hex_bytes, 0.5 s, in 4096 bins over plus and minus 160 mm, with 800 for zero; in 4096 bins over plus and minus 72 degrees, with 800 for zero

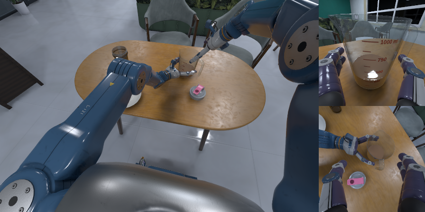R 199 382 567, -34 81 48, 63 -18 75, 121, tips 0 -69 147, 12 69 148, -12 70 148. L 161 535 648, 77 9 63, 63 0 -77, 126, tips 0 72 145, 12 -71 146, -12 -71 146. Camera 605, 0 84 55, 100 0 0

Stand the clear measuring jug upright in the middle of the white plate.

6CC6F278194E7464BA14B80085B81A8007C581D8007D081D80380887280080080040280074680380081B8098008E1803
